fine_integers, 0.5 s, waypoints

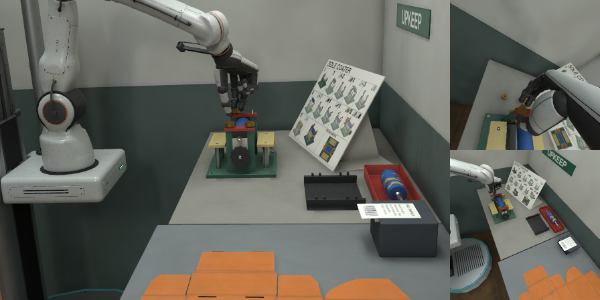R 548 140 166, 3 4 -100, 42 91 5, 35, tips 21 38 177, 34 94 178, 9 94 178, -14 57 94, -30 55 85. Base. Camera 670 -1569 532, -9 96 -28, 100 8 -5
54843,14038,16575,6747,30500,733,3455,2137,3835,17662,3402,9417,17833,910,9423,17786,-1380,5694,9376,-2996,5507,8455,0,0,0

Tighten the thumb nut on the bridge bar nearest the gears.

55010,13930,16525,2725,31111,1611,374,2141,5192,17671,3403,8228,17835,910,8082,17792,-1388,5695,9314,-2952,5504,8443,0,-1,1
